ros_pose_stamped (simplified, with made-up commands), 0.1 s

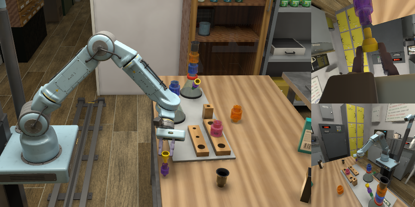R 553 -191 107, -16 -78 -60, 98 -20 0, 28. Base. Camera 467 -1154 869, 5 86 -50, 100 -5 2
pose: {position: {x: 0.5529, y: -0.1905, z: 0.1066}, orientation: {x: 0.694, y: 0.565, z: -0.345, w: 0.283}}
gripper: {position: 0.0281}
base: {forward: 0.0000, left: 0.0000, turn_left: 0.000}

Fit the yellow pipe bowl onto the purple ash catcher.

pose: {position: {x: 0.5529, y: -0.1905, z: 0.1046}, orientation: {x: 0.693, y: 0.566, z: -0.345, w: 0.283}}
gripper: {position: 0.0000}
base: {forward: 0.0000, left: 0.0001, turn_left: 0.000}
